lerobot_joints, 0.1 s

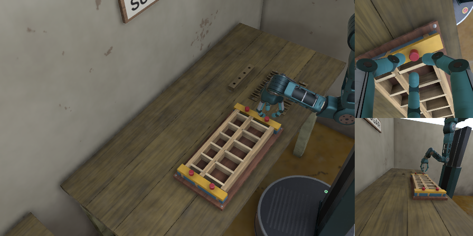R joints -5 -13 126 -39 -99 -115, 316 -45 114, 0 1 -100, -33 94 1, 33, tips 0 -25 153, 21 12 153, -21 12 153. Torso joints 842. Base. Camera 226 967 1260, 30 -57 -77, -92 -39 -7
{"j1.pos": -5.2, "j2.pos": -12.6, "j3.pos": 125.6, "j4.pos": -38.5, "j5.pos": -99.2, "j6.pos": -115.2, "grip.pos": 22, "thumb_x.pos": 0.0, "thumb_y.pos": -24.8, "thumb_z.pos": 152.8, "index_x.pos": 21.1, "index_y.pos": 12.2, "index_z.pos": 152.7, "middle_x.pos": -21.3, "middle_y.pos": 12.3, "middle_z.pos": 152.7, "t1.pos": 841.9, "forward.pos": 0.0, "left.pos": 0.0, "turn_left.pos": 0.0}

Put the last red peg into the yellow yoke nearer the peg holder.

{"j1.pos": -5.2, "j2.pos": -10.7, "j3.pos": 130.9, "j4.pos": -39.5, "j5.pos": -104.9, "j6.pos": -119.9, "grip.pos": 22, "thumb_x.pos": 0.0, "thumb_y.pos": -24.7, "thumb_z.pos": 152.9, "index_x.pos": 20.8, "index_y.pos": 12.5, "index_z.pos": 152.7, "middle_x.pos": -21.2, "middle_y.pos": 12.2, "middle_z.pos": 152.8, "t1.pos": 841.9, "forward.pos": 0.0, "left.pos": 0.0, "turn_left.pos": 0.0}
